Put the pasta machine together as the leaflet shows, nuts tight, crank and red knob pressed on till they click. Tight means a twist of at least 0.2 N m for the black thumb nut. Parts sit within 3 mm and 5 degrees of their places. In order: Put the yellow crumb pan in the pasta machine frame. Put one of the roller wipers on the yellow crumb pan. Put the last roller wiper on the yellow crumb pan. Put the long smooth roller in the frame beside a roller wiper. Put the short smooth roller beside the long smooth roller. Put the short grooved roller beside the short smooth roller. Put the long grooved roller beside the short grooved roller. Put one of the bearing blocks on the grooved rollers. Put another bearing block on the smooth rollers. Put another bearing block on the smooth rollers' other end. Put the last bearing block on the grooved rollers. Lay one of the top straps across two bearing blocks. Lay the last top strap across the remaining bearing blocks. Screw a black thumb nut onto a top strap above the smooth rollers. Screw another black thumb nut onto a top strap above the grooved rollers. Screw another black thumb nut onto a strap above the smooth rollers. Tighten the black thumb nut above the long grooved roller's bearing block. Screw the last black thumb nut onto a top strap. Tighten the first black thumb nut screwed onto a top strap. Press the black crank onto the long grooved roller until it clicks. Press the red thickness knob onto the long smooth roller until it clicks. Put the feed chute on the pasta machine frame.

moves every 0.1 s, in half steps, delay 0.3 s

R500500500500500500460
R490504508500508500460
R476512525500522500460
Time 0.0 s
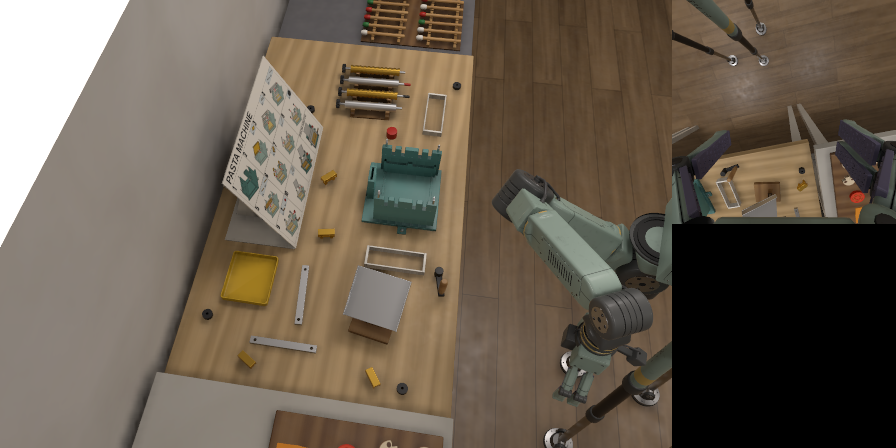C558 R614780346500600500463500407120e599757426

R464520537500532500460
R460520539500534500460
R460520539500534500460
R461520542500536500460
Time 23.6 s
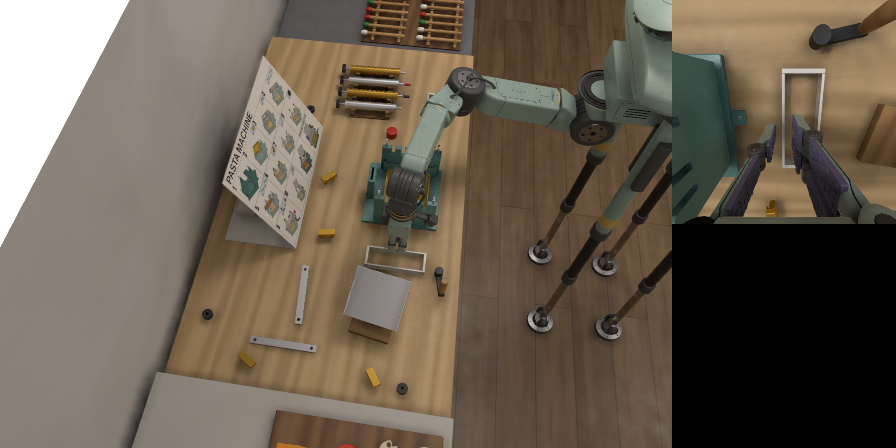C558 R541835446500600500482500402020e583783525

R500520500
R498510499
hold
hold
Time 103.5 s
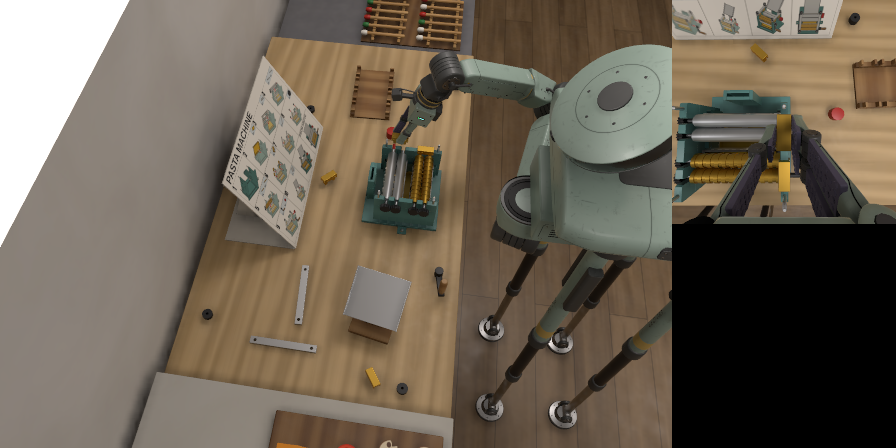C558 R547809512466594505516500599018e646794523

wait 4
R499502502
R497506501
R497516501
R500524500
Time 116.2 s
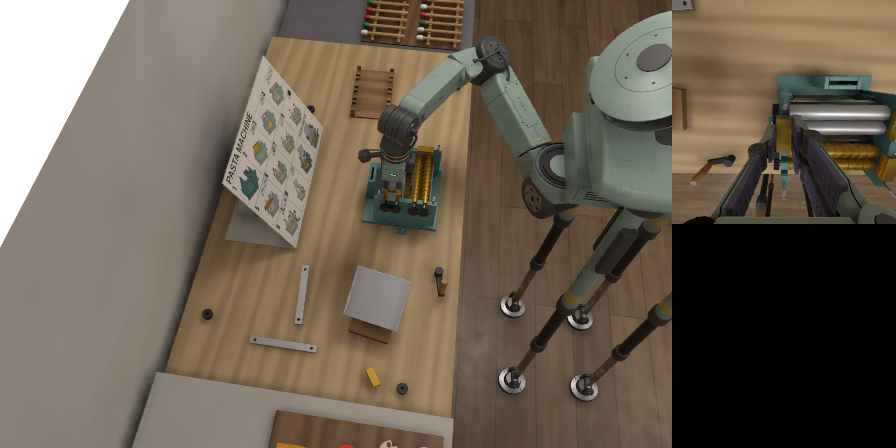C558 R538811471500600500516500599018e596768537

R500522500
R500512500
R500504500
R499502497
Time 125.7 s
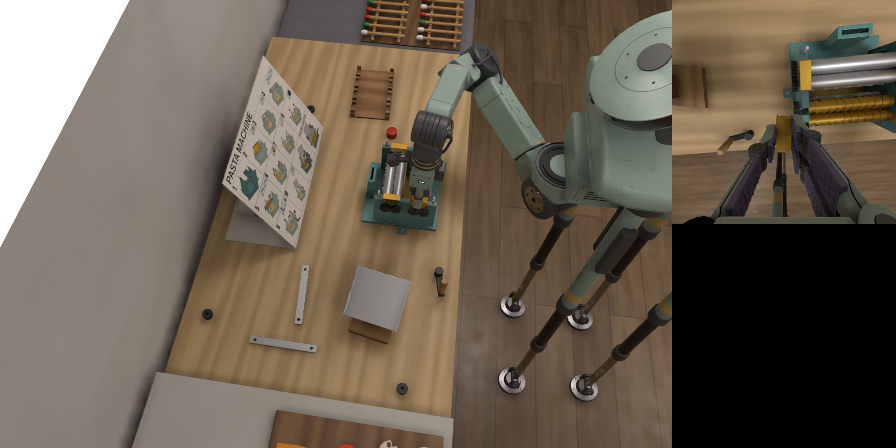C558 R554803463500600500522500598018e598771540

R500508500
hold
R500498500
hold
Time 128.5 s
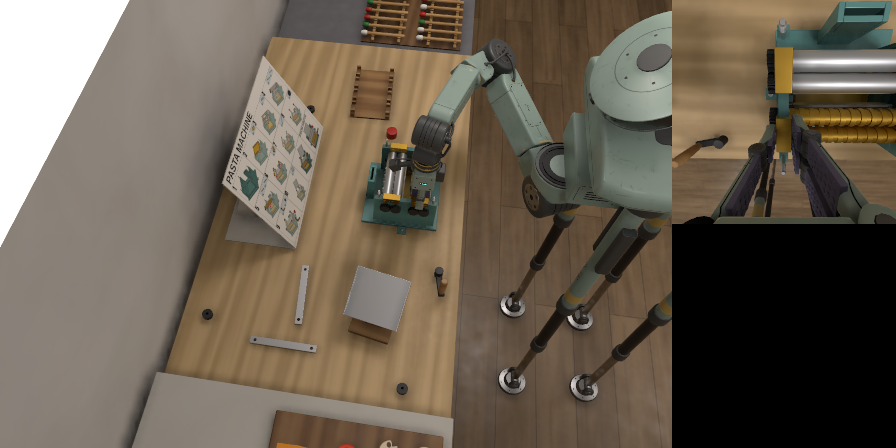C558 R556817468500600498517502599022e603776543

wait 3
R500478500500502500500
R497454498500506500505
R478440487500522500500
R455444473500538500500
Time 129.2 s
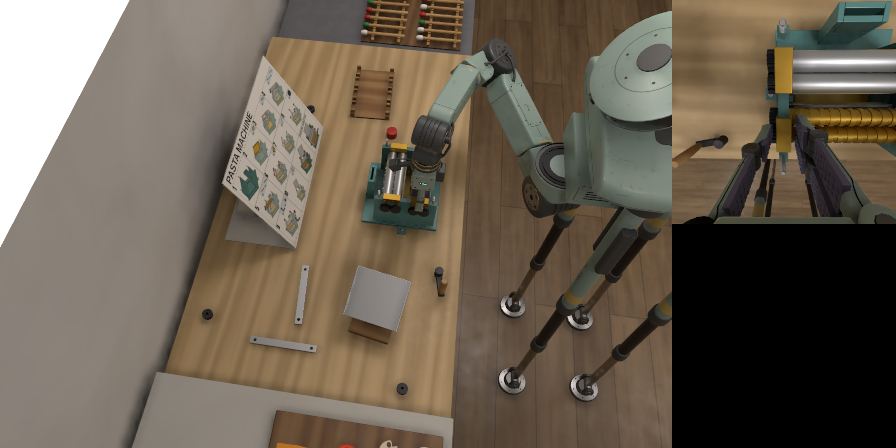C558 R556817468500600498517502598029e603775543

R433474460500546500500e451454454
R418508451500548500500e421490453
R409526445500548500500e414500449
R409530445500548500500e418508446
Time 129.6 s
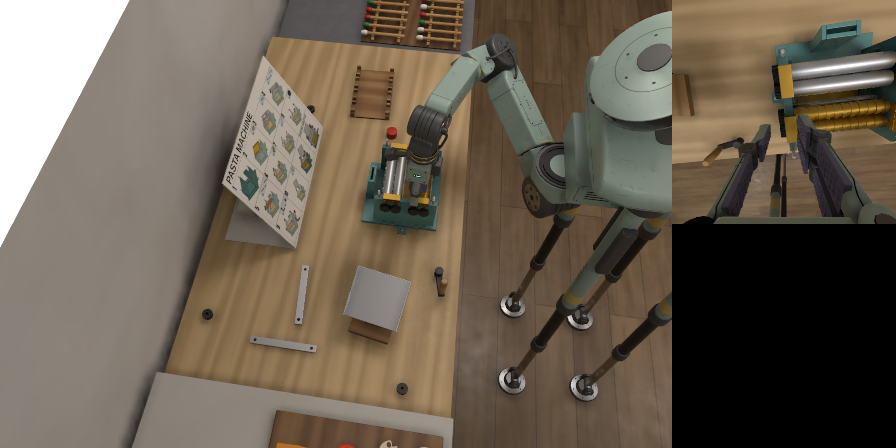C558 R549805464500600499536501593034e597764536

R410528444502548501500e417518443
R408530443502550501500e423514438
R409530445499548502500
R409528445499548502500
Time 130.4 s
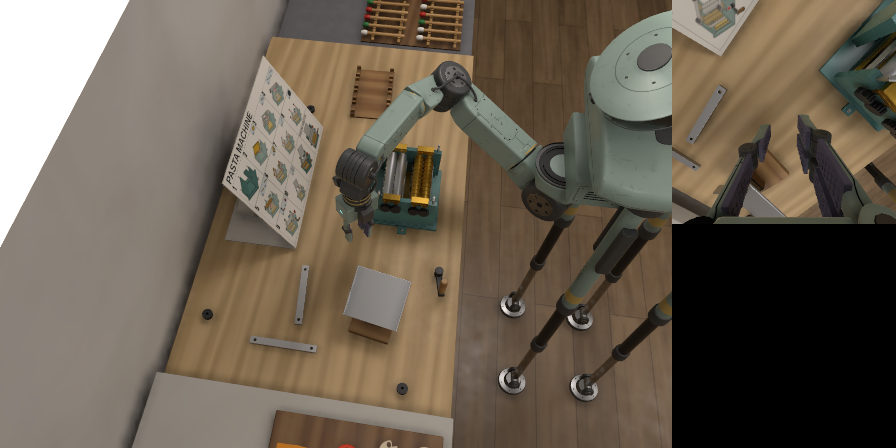C558 R510815441501600500589499545034e564769509

R413532448501548503500
R419538452501544503500
R447546468501530503500
R474550485501516503500
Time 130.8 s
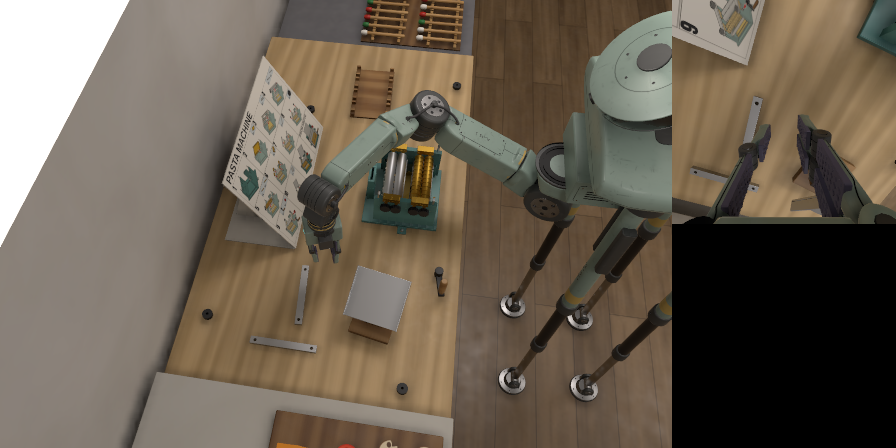C558 R491822429501600500599499511034e553774489

R490536497499506502500
hold
hold
hold
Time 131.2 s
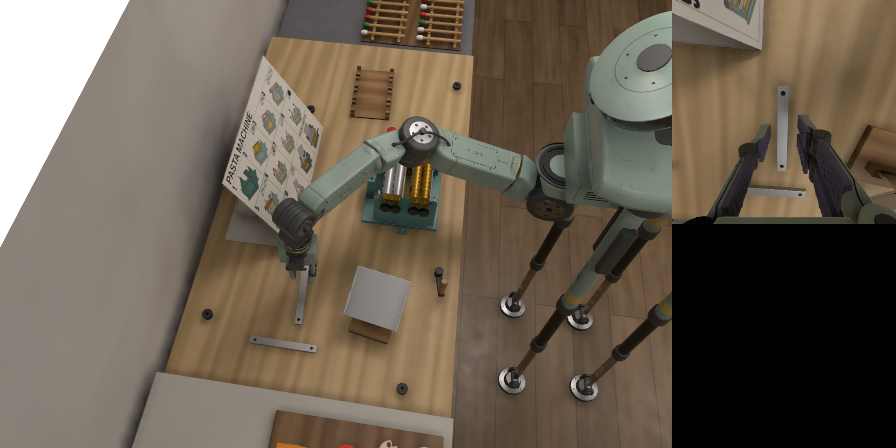C558 R481831423500600500600500491034e549779482

R500500500
hold
hold
R500516500
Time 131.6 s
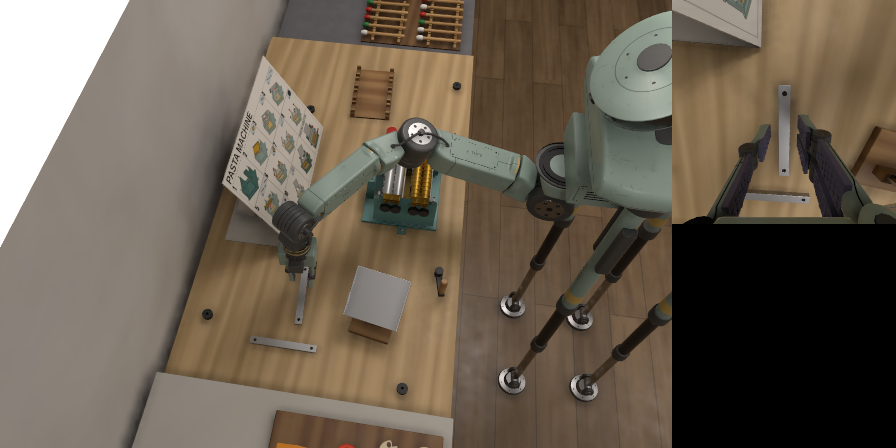C558 R481832423500600500600500491034e549779482

R500532500
R500540500
R501536498
R500528500
R500520500
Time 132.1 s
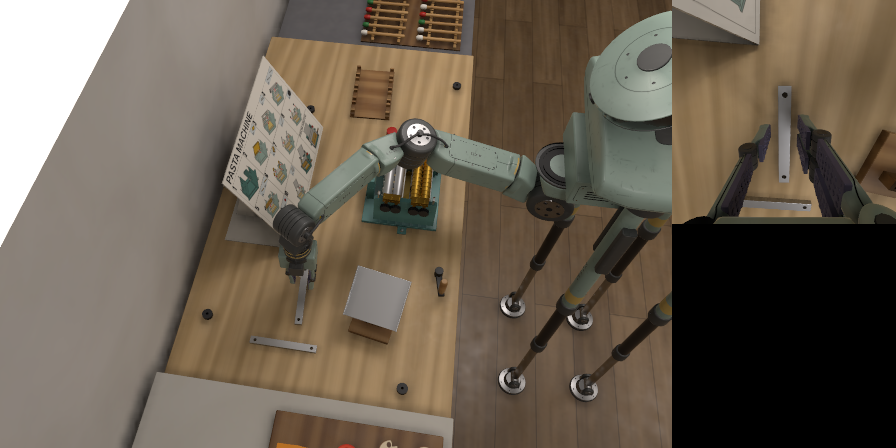C558 R481837423500600500600500491034e549781483

R500510500
hold
hold
R500500500500500500466
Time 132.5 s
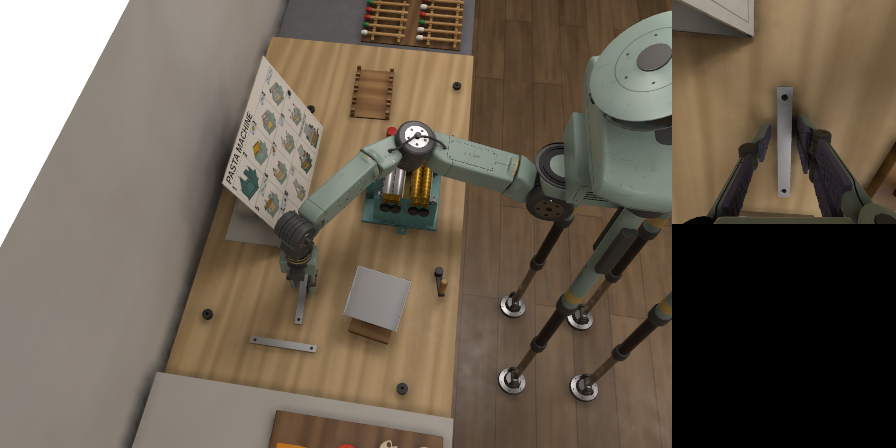C558 R481842423500600500600500491034e548783483

hold
hold
hold
hold
hold
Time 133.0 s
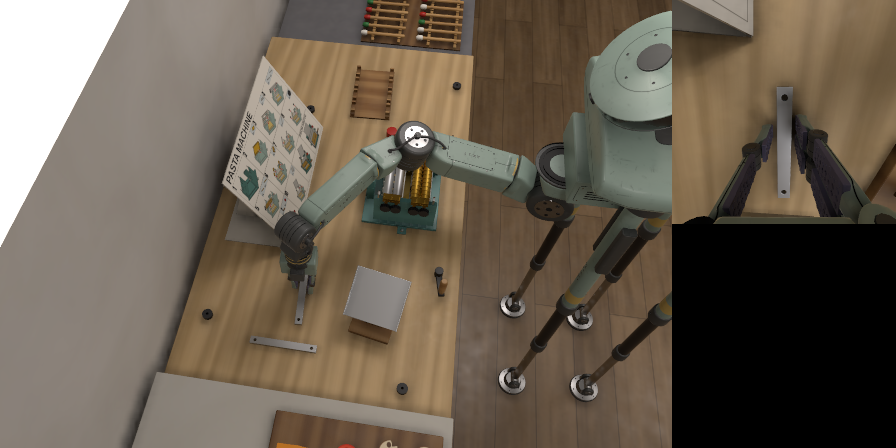C558 R481842423500600500600500491020e548783483

hold
hold
hold
hold
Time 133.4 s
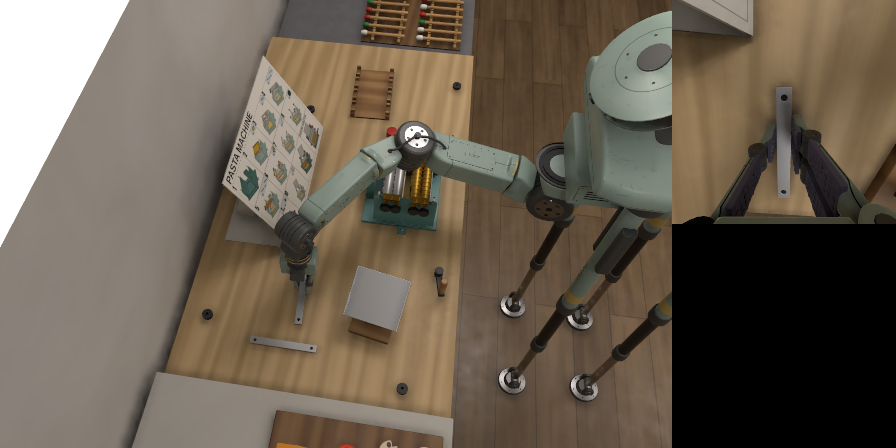C558 R481842423500600500600500491018e548783484

R500468500500494500500
R503434502500486500500
R510406506500476500500
R516400512500466500500
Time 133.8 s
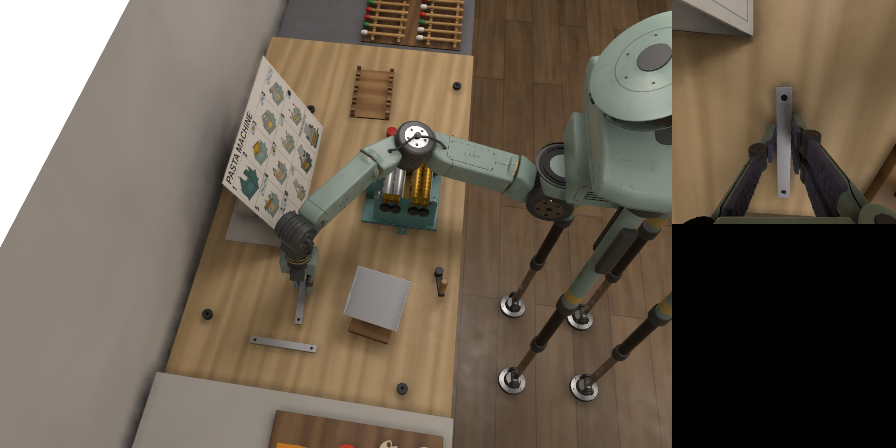C558 R481840423500600500600500493017e549782483

R524398522500460500500
R537402532501454498500
R551416543501450498500
R563432550500448500500
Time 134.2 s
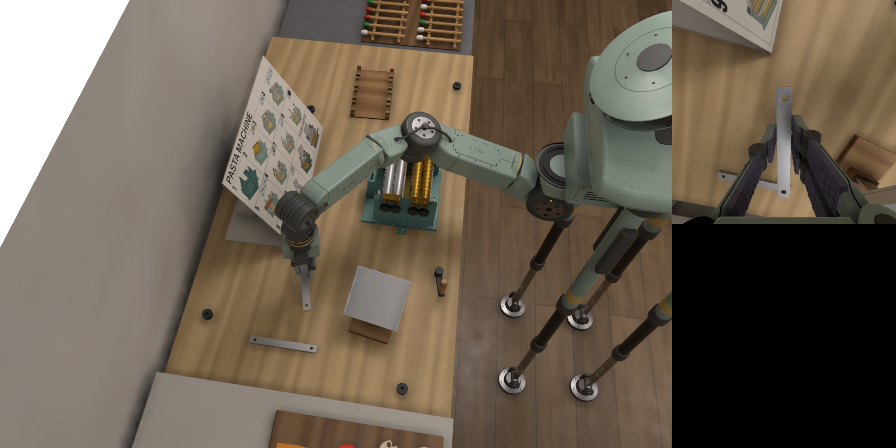C558 R485819426500600500599501516017e552773485

R573448558500448500500
R579462563499448497500e544492582
R583478568500450496500e545504585
R584490569501452498500
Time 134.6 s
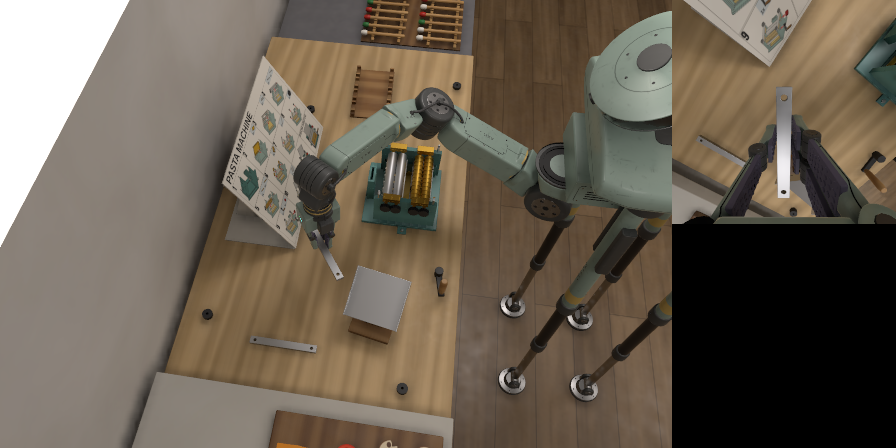C558 R498803436499600500585501552017e560765498

R585496568501452498500
R585500568499454497500
R586502570499454497500
R586502570499454497500
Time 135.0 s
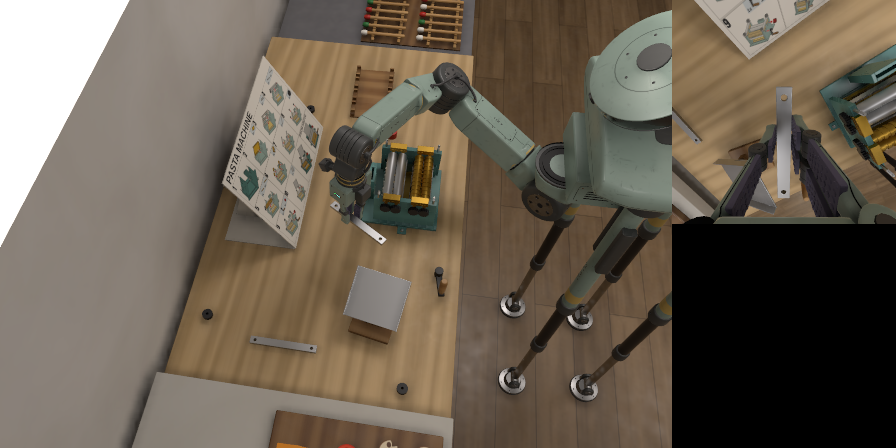C558 R516799450498600500560501580017e571766517

R582506566502456497500e572512562
R576514560502458497500e574510556
R547528538499472497500e555506537
R520542517499486497500e536500522
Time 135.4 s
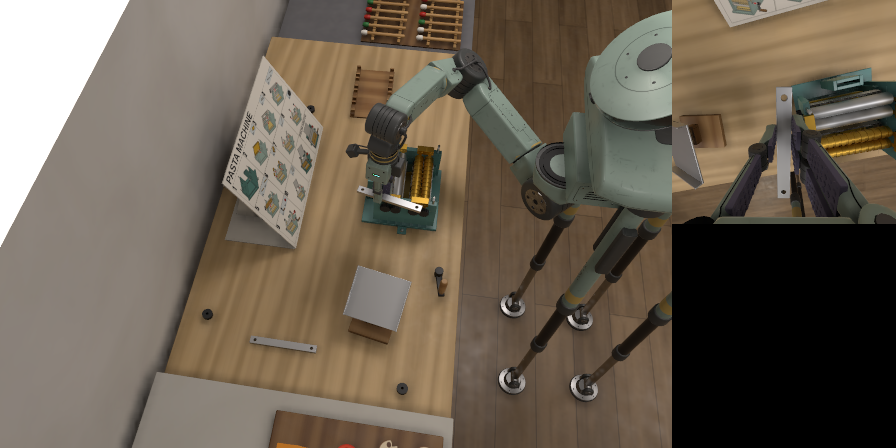C558 R534800465499600500530500595017e586770532

R507532504e516496508
Re508498502
hold
hold
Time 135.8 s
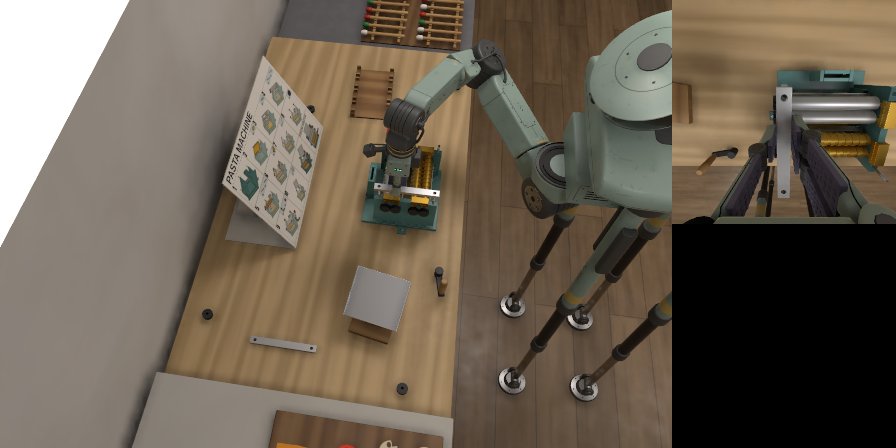C558 R541807470500600500516500599017e595771538

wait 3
R500502500
R499504502
R499508502
R500512500
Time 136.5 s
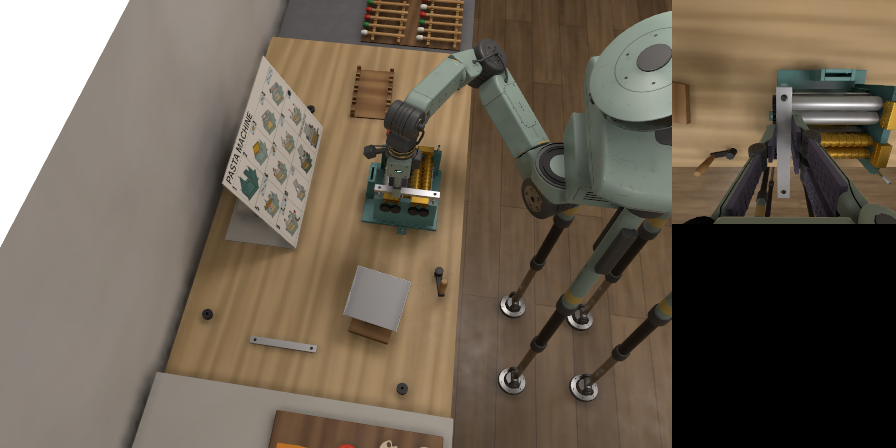C558 R541807470500600500517500599017e595771538

R500514500
R500514500
R500514500
R500514500
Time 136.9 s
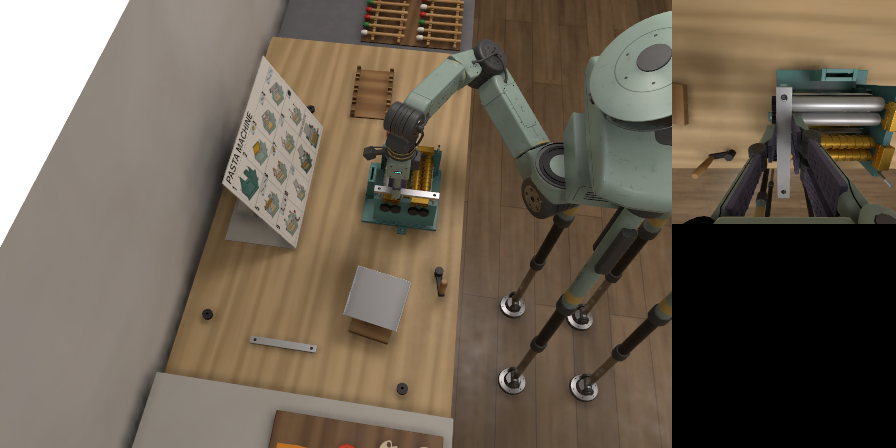C558 R541809470500600500517500599017e595772538

R500512500
R500510500
R500506500
hold
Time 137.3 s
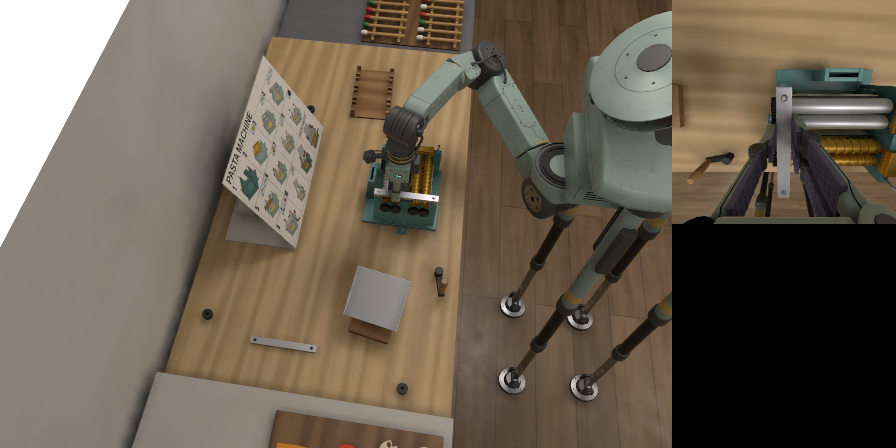C558 R541812470500600500517500599017e595773539

hold
R500500500500500500512
hold
hold
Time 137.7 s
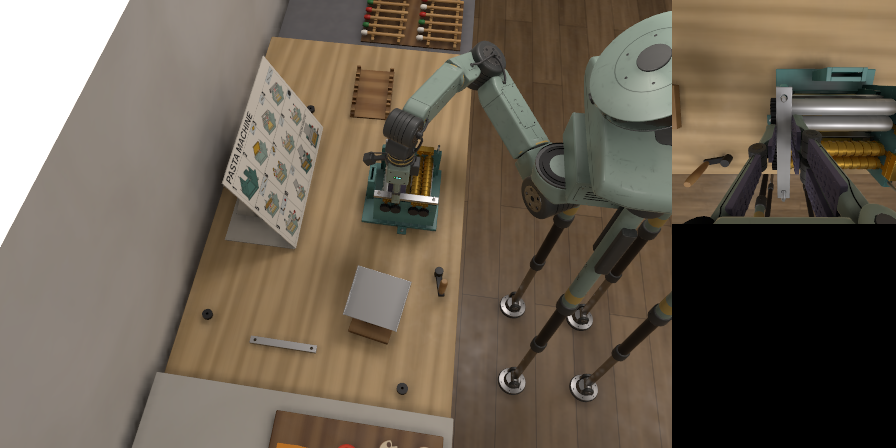C558 R541813470500600500517500599017e595773539

hold
hold
hold
R498476496
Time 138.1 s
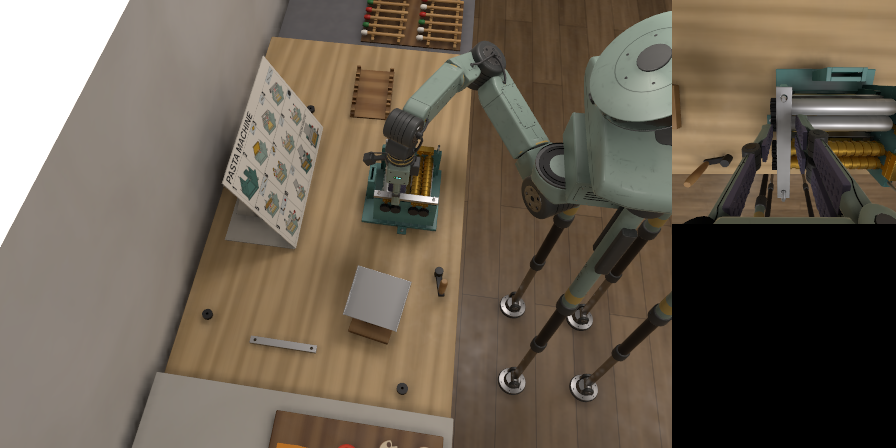C558 R541813470500600500517500599030e595773539

R495454490500500500505
R478448466
R462458440501500503500
R450468421
R446478414500500504500
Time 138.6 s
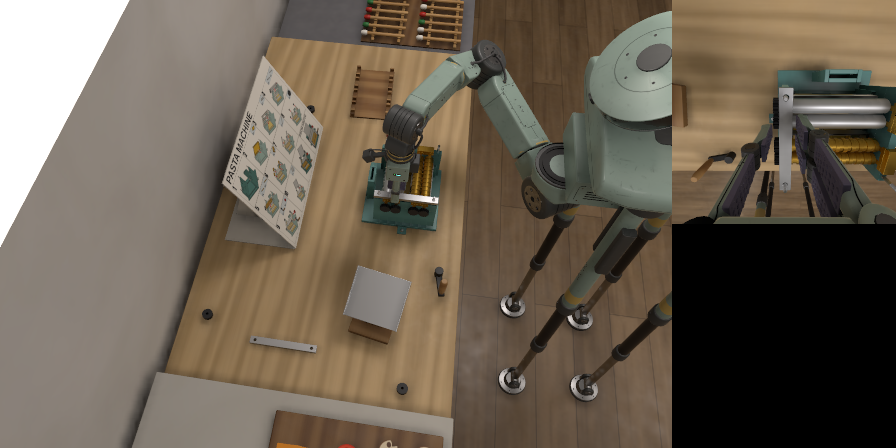C558 R540807469500600500517500599033e592769536

R446488414500500504500
R445494413500500504500
R442500409501500505500e437492422
R444508410
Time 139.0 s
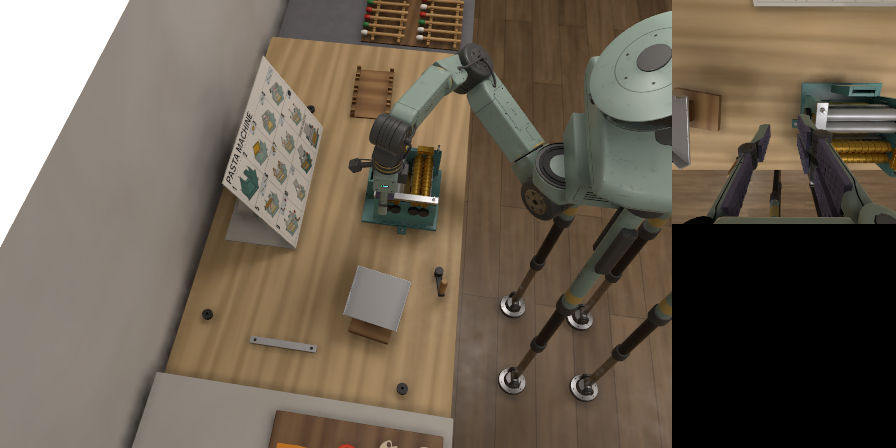C558 R529800452498600500517500599035e579762521

R446514412500500504500e437518422
R445520413499500506500e436534424
R443528412e443532419
R445532416500500504500e456520418
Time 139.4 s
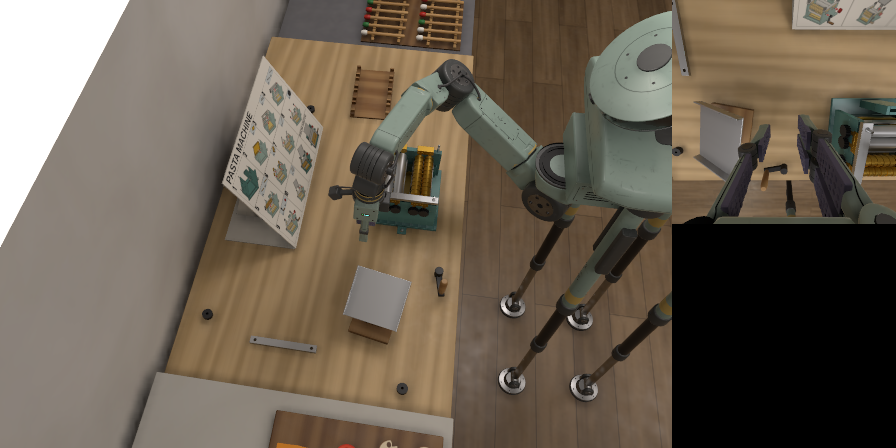C558 R517801433496600501517499599035e565762504

R445532416501500505500
R445532416
R446534414500500504500
R445534416499500506500
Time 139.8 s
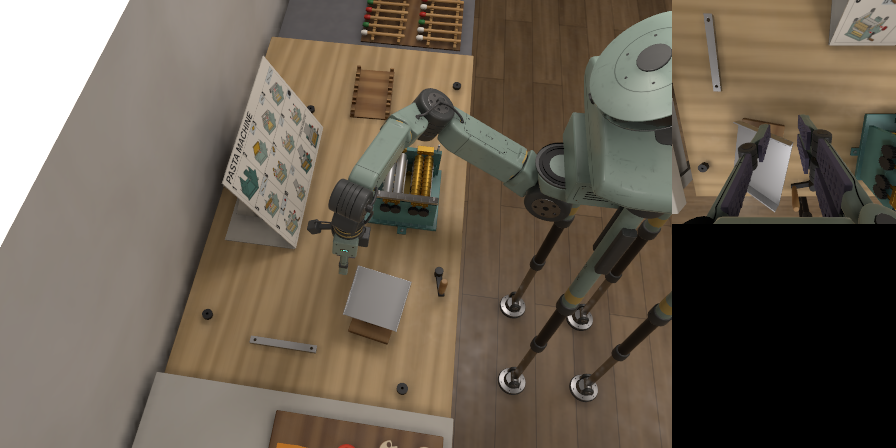C558 R505806414494600501517500599035e554767485

R445534416499500506500
R446540419500500504500
R452556432501500505500
R459570448
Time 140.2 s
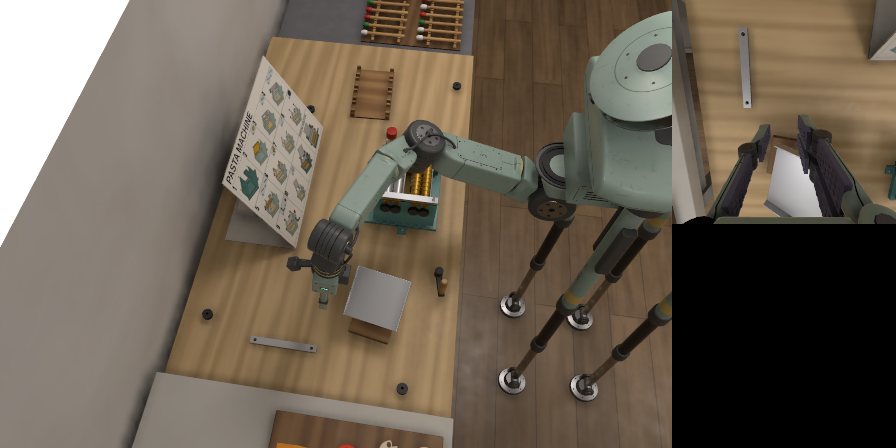C558 R494813396491600502517500599035e550772464

R471570471500500504500
R483560490
R493536500
R497514501
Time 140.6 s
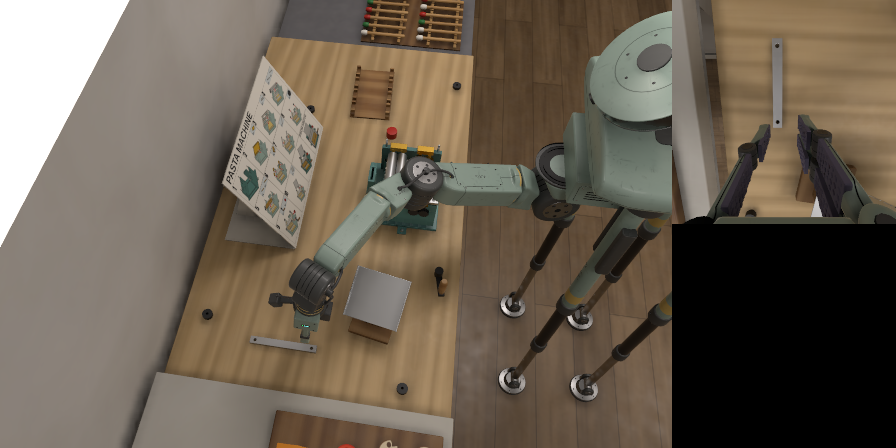C558 R484825382489599502517499599035e548780448

hold
hold
hold
R497516501
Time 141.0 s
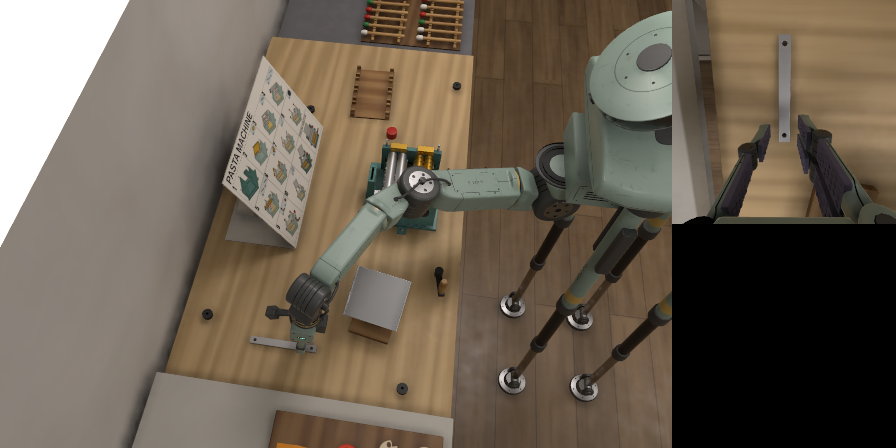C558 R483831381488599502517500599035e548782449

R495532501
R495540501
R496536502
R497528501
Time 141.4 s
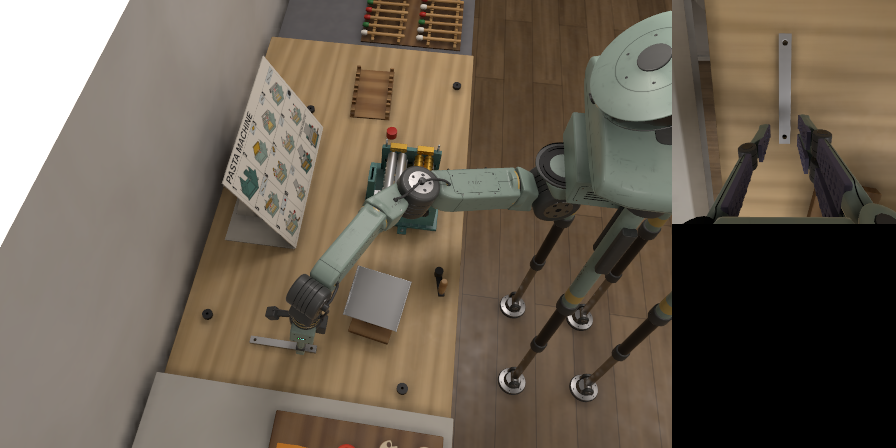C558 R482834382488599502517500599035e547784449

R498520499
R498510499
R500502500
hold
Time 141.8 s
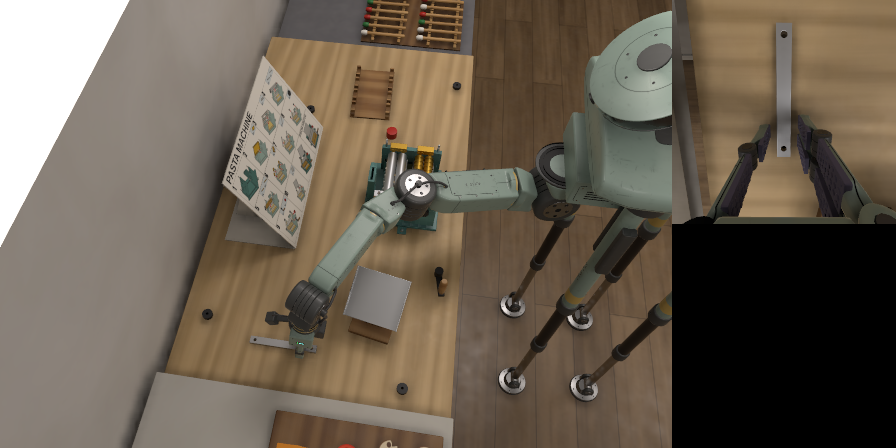C558 R482841382488599502517500599035e546787450

R500500500500500500466
hold
hold
hold
hold
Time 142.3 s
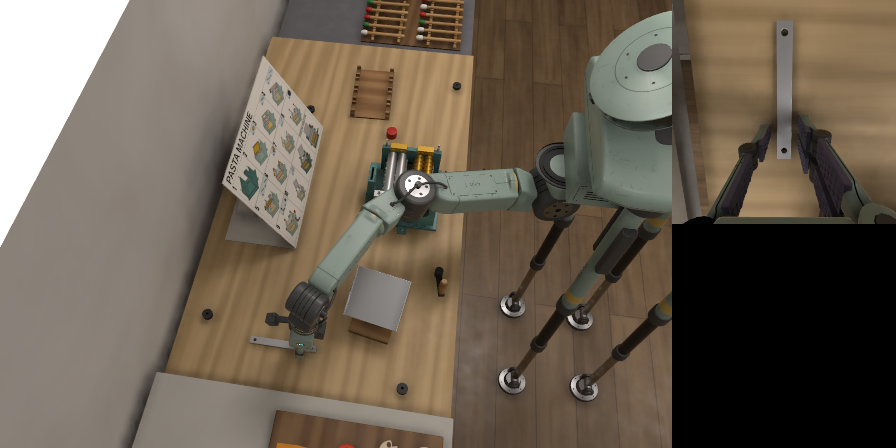C558 R482841382488599502517500599029e546787450

hold
hold
R500500500
hold
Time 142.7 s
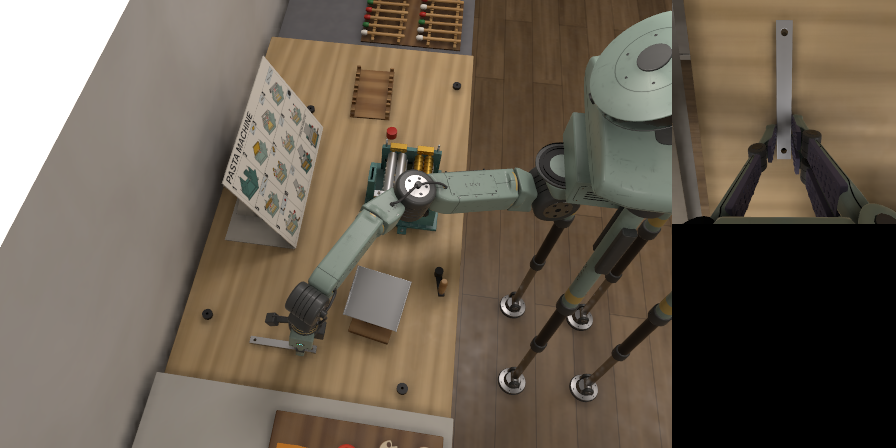C558 R482841382488599502517500599018e546787450

hold
R502470501
R502438504
R510412515
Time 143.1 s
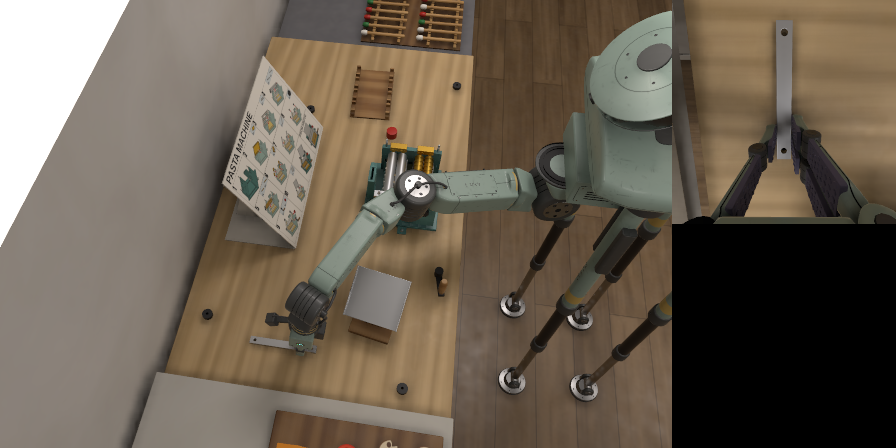C558 R482841382488599502517500599017e546787450

R519406527
R531410546
R540420561
R546436574
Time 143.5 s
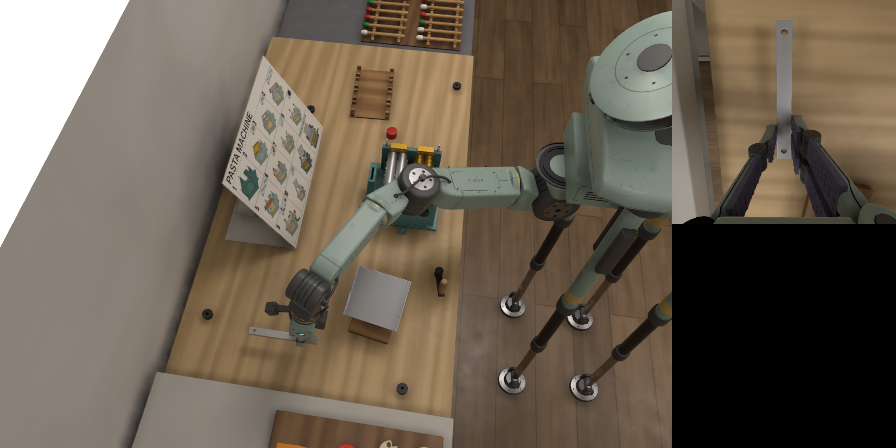C558 R484825385488599502517500599017e548778452

R552448580
R556454585
R556456585
R557458588
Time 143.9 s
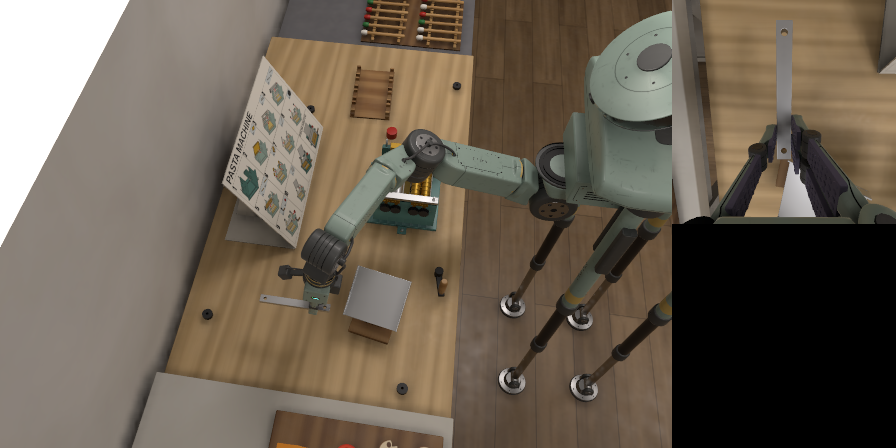C558 R493810400487599502517500599017e551769471

R558458586e536482587
R557458588
R557460588
R557466588
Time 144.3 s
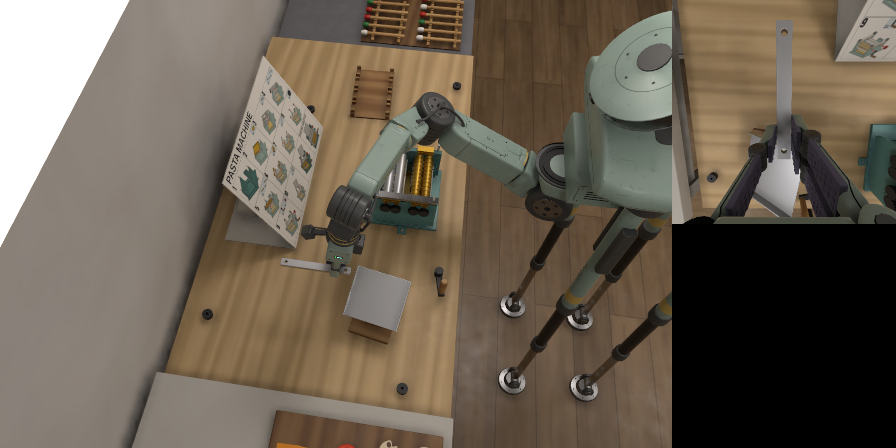C558 R506800418487599502517500599017e559763492

R559472589
R560478594
R561482593
R559490592e561518576
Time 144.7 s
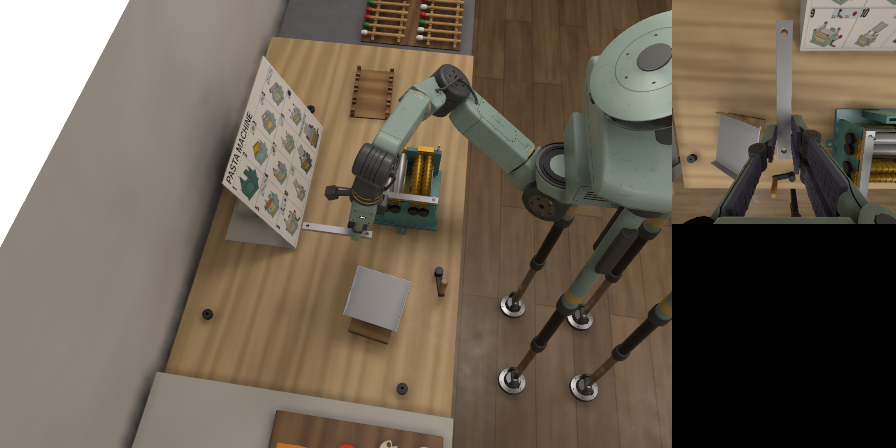C558 R518793437487599502517500599017e570760510

R562498595
R560504594
R561510593
R562514595e592524564
